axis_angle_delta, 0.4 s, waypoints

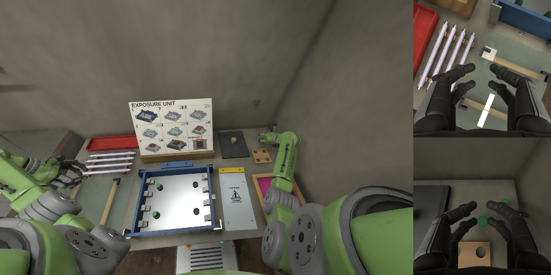R 648 -424 73, 69 2 -72, 3 -100 0, 16, tips 18 -16 147, 18 16 146, -18 18 147, -18 -17 147. L 413 542 170, 15 -40 -91, -93 -36 0, 25, tips 18 21 146, 18 -20 146, -18 -20 146, -18 20 146. Base. Camera 110 -5 767, 63 -5 -78, -8 -100 0

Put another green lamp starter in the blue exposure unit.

right position: -2.7 7.4 4.2; rotation: 0.02 0.00 1.00 11.3; gripper: 1.7; thumb: 0.0 0.0 0.0; index: 0.0 0.1 0.0; middle: 0.0 -0.3 -0.1; ring: 0.0 0.2 0.0
left rotation: 0.16 0.03 0.99 0.5; gripper: 2.5; thumb: 0.0 0.0 0.0; index: 0.0 0.0 0.0; middle: 0.0 0.0 0.0; ring: 0.0 0.0 0.0
base: 0.0 0.0 0.0
